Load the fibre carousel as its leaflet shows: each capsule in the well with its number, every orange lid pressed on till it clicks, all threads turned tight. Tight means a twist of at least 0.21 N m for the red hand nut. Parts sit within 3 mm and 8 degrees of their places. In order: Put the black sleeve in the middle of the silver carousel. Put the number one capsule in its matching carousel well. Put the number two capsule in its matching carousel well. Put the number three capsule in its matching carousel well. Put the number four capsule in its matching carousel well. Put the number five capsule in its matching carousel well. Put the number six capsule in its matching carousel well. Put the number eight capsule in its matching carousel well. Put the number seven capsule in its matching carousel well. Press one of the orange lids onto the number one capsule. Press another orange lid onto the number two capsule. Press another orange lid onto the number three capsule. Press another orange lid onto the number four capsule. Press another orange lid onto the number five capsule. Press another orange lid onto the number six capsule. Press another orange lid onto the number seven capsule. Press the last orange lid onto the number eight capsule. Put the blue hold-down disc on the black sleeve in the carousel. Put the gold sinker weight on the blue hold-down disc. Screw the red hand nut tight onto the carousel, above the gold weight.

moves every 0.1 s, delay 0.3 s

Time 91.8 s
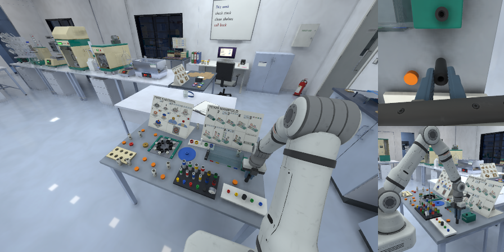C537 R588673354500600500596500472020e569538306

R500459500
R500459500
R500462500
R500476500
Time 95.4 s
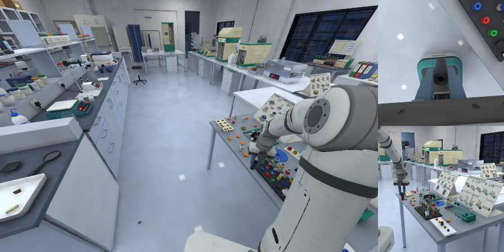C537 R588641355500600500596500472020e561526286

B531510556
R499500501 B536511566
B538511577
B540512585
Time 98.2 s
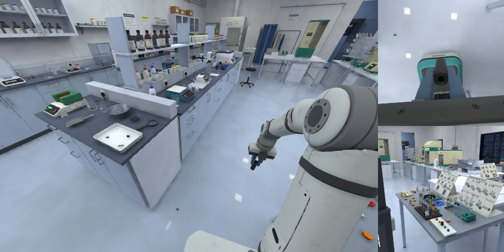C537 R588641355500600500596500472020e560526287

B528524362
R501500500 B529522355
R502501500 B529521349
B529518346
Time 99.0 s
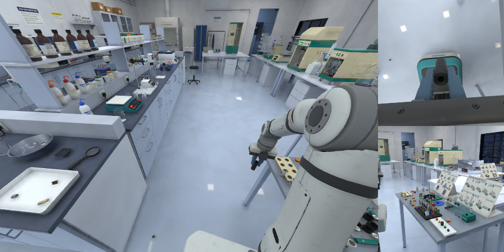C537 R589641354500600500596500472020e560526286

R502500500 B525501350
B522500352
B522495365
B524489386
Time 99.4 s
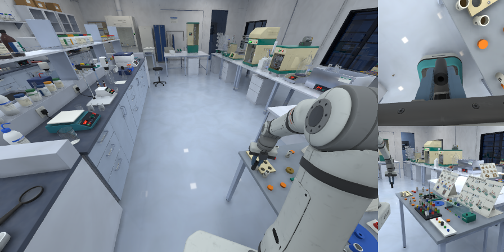C537 R589641354500600500596500471020e559526286

B522490397
R496499499 B521488409
B521484432
R502502502 B517483444
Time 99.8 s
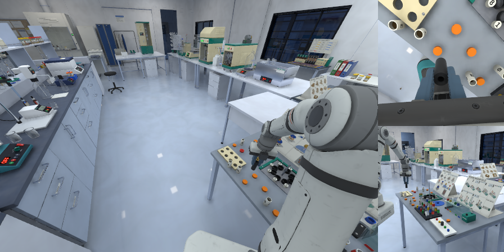C537 R588642354500600500596500471020e560526287

R497499500500499500500 B513484453
B512480471
B508479480
B505478484
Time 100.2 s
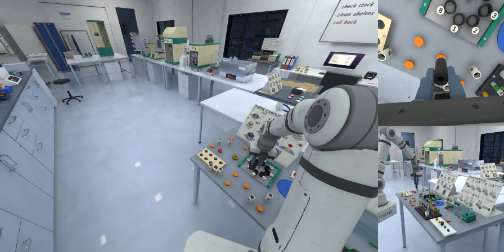C537 R588642354500600499596500471020e560526287

B503477490
R500500500
hold
hold
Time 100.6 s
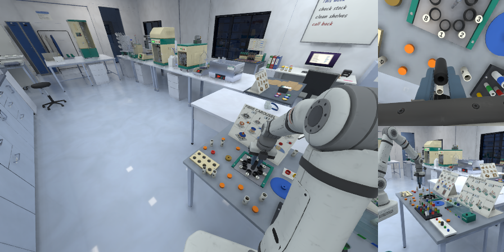C537 R589641355500600500596500472020e561526287

hold
R501499501 B500500500
R502490503
R506483508
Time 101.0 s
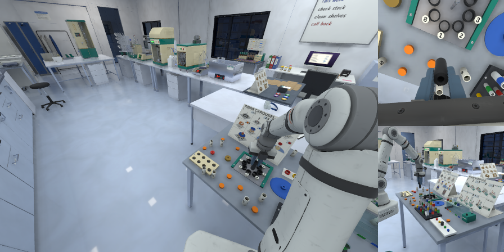C537 R588641355500600500596500472020e561526287

R514484517500499500500
R522492528
R527501535
R527505535500499500500
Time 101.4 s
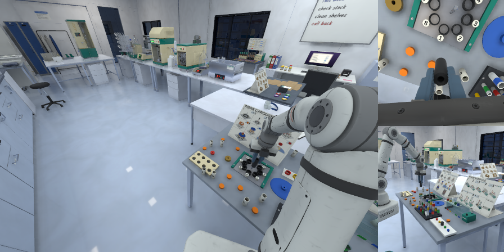C537 R590636357500600500596500472020e561525287

R524508531
R521512526
R515515518
R508513510
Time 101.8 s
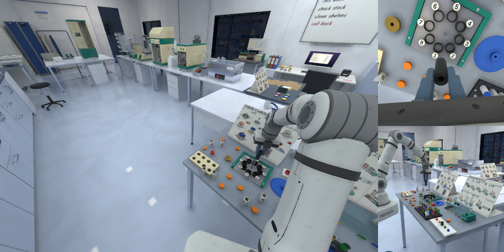C537 R600637370500600499596500473020e567531296

R503508503
hold
hold
R500499500500499500500
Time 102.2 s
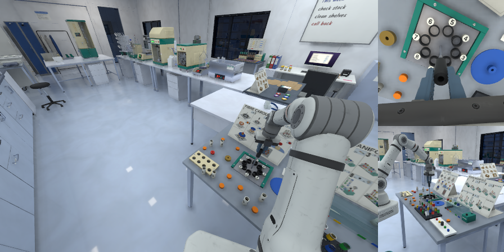C537 R605642377500600500596500473020e571537304

hold
hold
R499500500
R499502500
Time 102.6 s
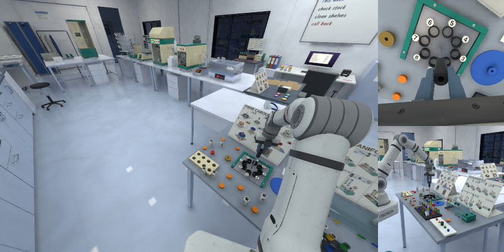C537 R606642377500600500597500474020e572537305

R499505500
R499506500
R499506500
R500505500
R500506500
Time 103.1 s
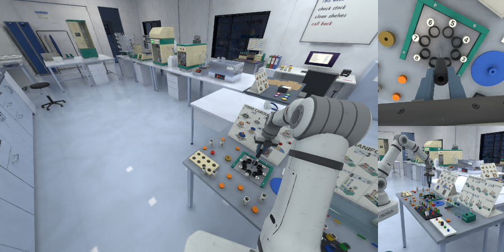C537 R606643377500600500597500474020e572538305

R500506500
hold
hold
hold
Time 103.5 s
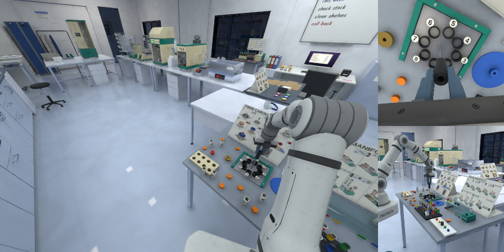C537 R605646377500600500597500474020e572538306

R500512499
R501525499
R501538500
R500543500
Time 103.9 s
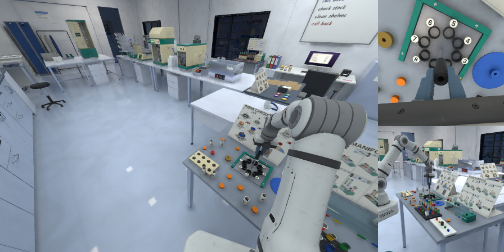C537 R605647377500600500597500474020e572539306

R499544499
R499538499
R500527499
R500517499
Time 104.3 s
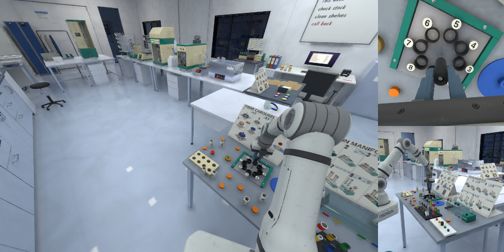C537 R605662377500600500597500474020e575544312

R500508499
hold
hold
R500500499500500500510
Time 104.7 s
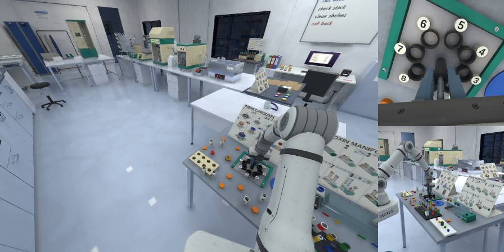C537 R605673377500600500597500474020e577550317

hold
hold
hold
hold
hold
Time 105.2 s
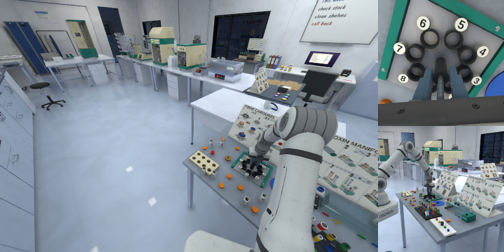C537 R605673377500600500597500474025e578550317

hold
R500486500
R499472498500500500504
R497461486
R497461472
R504462462
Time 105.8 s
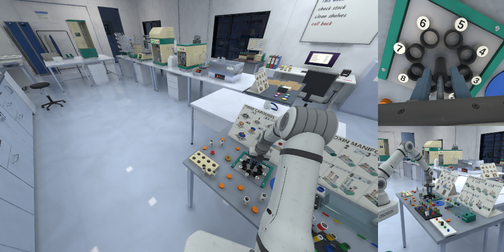C537 R605672377500600500597500474030e577549316

R513466460500501500500
R525473461
R533479463
R540485465
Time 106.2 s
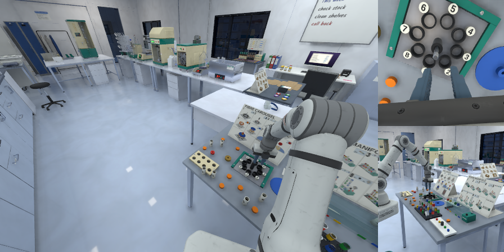C537 R605658370500600500597500474030e573538304

R544489468499501500500
R546493471
R548496473500501500500
R549499474500501500500
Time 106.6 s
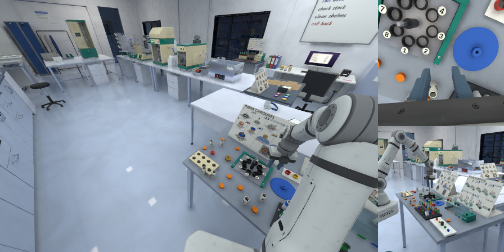C537 R617647352500600501596500473034e576532292

R550501475
R551502477
R551503478500501499500
R551504478
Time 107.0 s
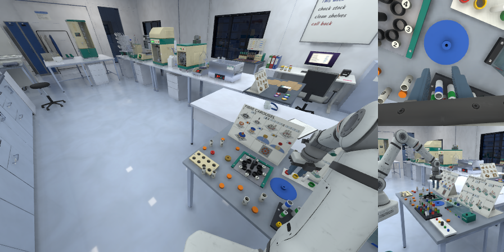C537 R637645341499600501596501472034e584533288

R551505479500501499500
R551506480
R551506480500501500500
R551507479
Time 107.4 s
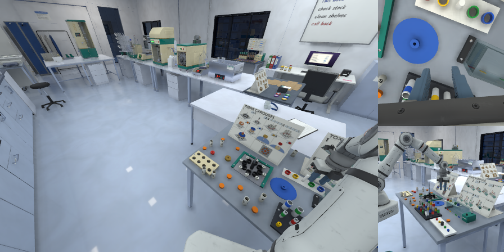C537 R658646332500600500596500471034e595538286

R551508479500501499500
R550509479500501499500
R549509478
R549511478500501500500
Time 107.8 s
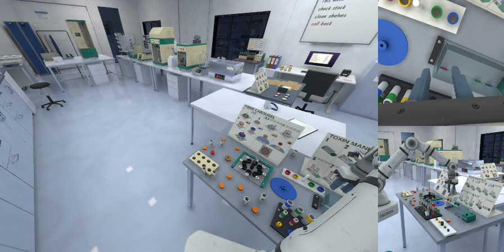C537 R679648324499600500595501470034e608546284

R549513478
R548516478500501499500
R546519477
R539522477500501499500
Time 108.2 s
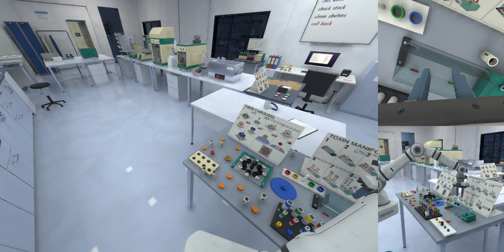C537 R699652315499600500595501469034e621558281

R531525480
R519523485
R510519490
R503511495
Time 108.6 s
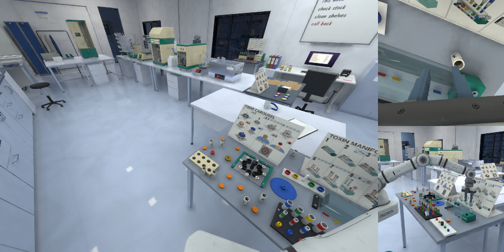C537 R717659306500600500595501468034e633576278

hold
hold
hold
hold
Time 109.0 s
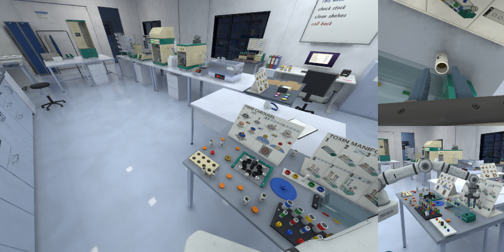C537 R723667301500600500595500467034e637585276

R501502502
R502505503
R501510502
R500513500
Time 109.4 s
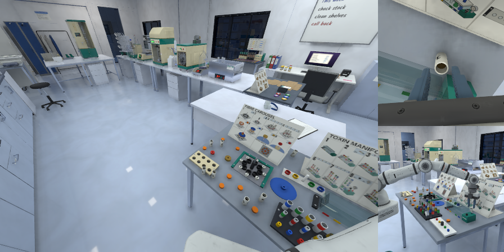C537 R723667301500600500595500468034e637584276

R499514500
R500512500
R500508500
hold
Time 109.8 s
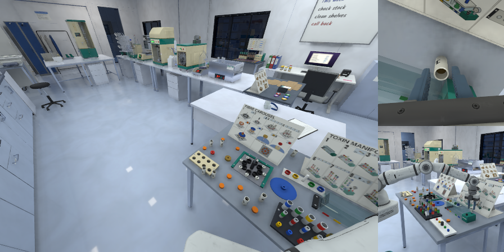C537 R723672302500600500595500468034e638587277

hold
R500499500500500500483
hold
hold
R500500500
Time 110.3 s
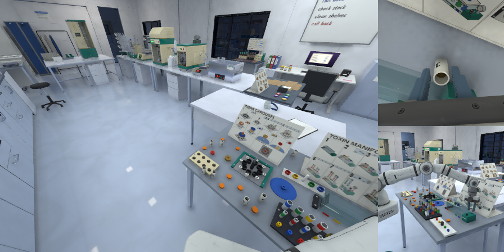C537 R723674302500600500595500468034e638588277

hold
R500500500500500500493
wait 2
R500486500500498500500
R500471500500496500500
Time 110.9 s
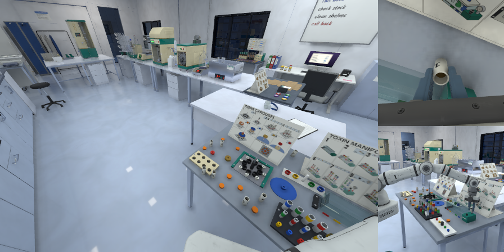C537 R723674302500600500595500468023e638589277

R498454501500493500500
R495447502500492500500
R492444504500490500500
R489445506500490500500
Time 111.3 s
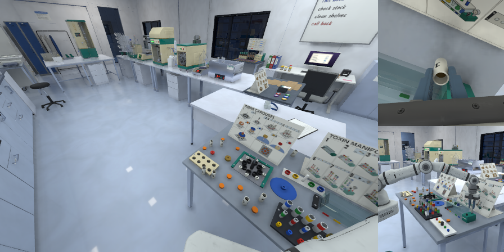C537 R723667302500600500596500471023e637586277

R483447509500490501500
R477451513500490501500
R467459517500490500500
R460469521500490500500
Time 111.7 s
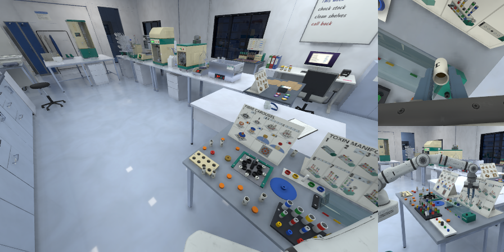C537 R720644304501600500599499484023e632574276

R454483524500490500500
R452495526500490501504
R451505526500490501500
R451511526500490501500
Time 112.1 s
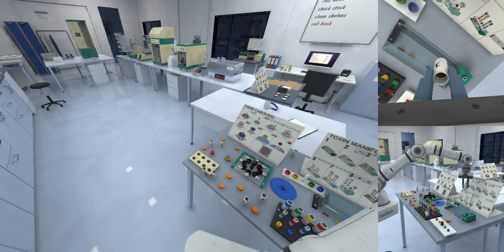C537 R706629311501600500600499499023e622558278

R451514525500490500500
R451515525500490500500
R451514525500490500500
R451515526500490501500
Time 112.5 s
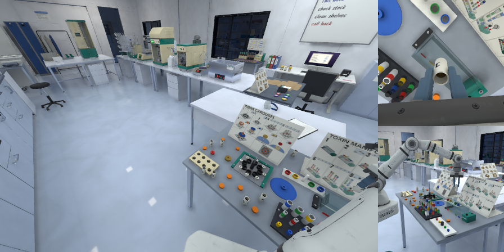C537 R686632322500600500599500513023e609546281

R452515526500490501500
R452515526500490500500
R452514525500490500500
R451515525500490500500
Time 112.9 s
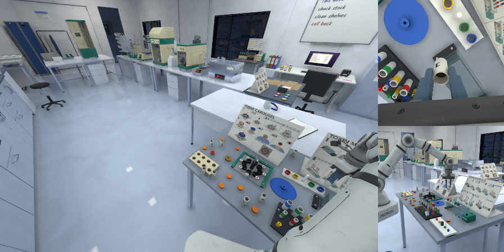C537 R666638332500600500596500527023e598539285

R451515525500490501500
R451515525500490501500
R452515525501490501500
R452515525501490500500
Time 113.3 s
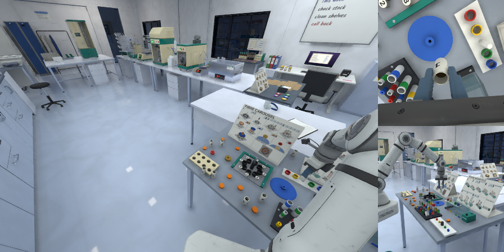C537 R648644341501600500592500539023e590536289

R452515525500490500500
R451516526500490500500
R452517526500490501500
R453518524500490501500
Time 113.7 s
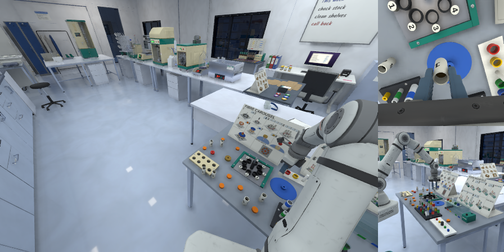C537 R626651353501600500585499553023e582535294

R457519522500490501500
R463519519501491500500
R473518514501494500500
R483515509501496500500
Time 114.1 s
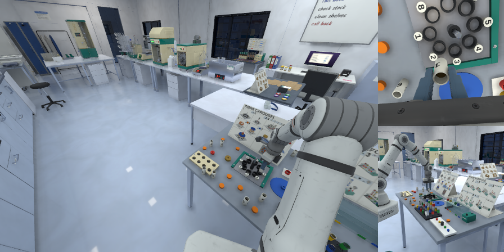C537 R606658363500600499576500565023e575537302

R492509504
hold
hold
hold
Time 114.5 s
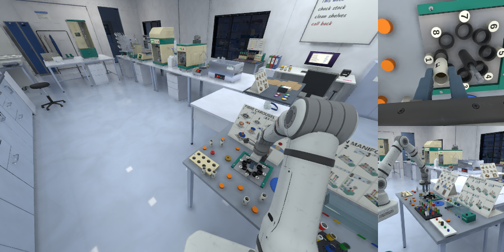C537 R597665368500600500571500571023e571540308

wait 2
R501505500
R501510501
R501514501
R500514500
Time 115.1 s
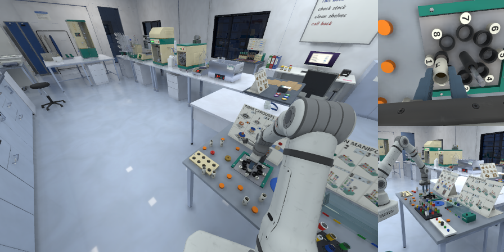C537 R596665368500600500571500571023e571540309

R500513500
R500511500
hold
hold
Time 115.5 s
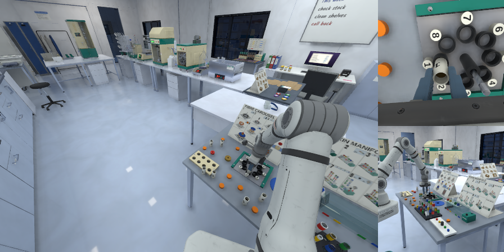C537 R597670368500600500571500571023e572543312

hold
R500500500500500500510
R500500500500500500509
hold
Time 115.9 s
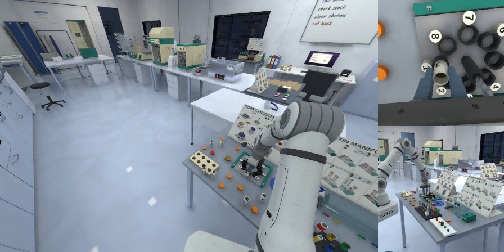C537 R597673368500600500571499571023e573544313

hold
hold
hold
hold
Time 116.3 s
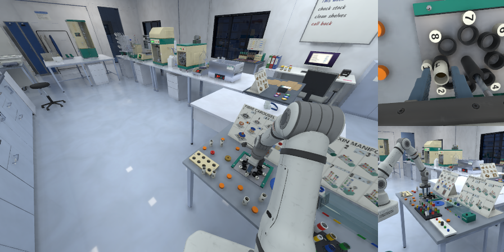C537 R597673369500600500571500571032e573544313

hold
R500487500500499500500
R499474502499498500503
R494464511500495500500
R488465523500491500500
R482474535500488500500
R478484542500488500500
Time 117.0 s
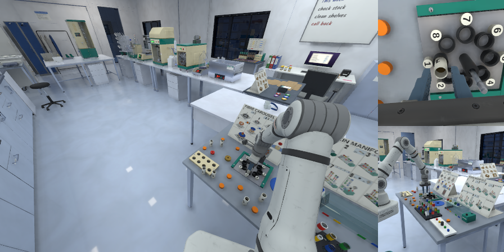C537 R596666369500600500569500572032e572542311

R477493546500488500500
R477497547500488500500
R476501546500488501500
R476502546500488501500
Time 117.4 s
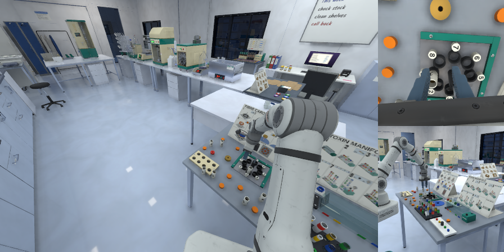C537 R589657384500600500557500582035e567541312

R476504546501488500500
R476505547501488500500
R476508546500488500500
R477510545500488500500
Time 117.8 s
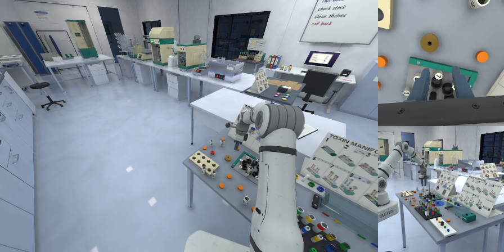C537 R579657402500600499542501591035e563551323

R479514540501489500500
R483516534501490500500
R488518522501492500500
R494517512501494500500
